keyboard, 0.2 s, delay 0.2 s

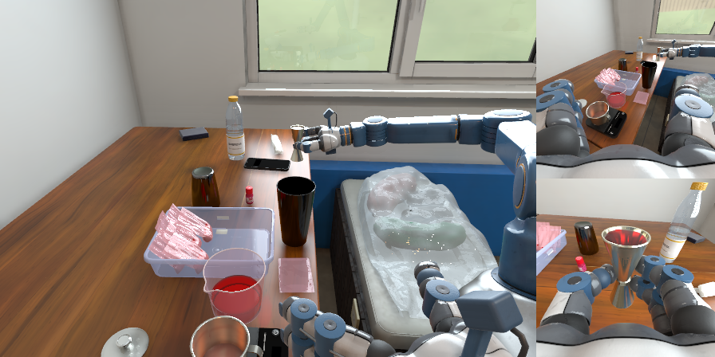R 93 376 928, -98 17 6, 6 0 100, 16, tips 0 -22 115, 15 19 117, -15 16 117. L 89 238 208, -37 7 93, 93 -2 38, 115, tips 0 72 116, 15 -71 117, -15 -71 117. Camera 1260, 0 47 88, 100 1 0

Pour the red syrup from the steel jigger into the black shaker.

R> a1 r27 s18 q2 x15
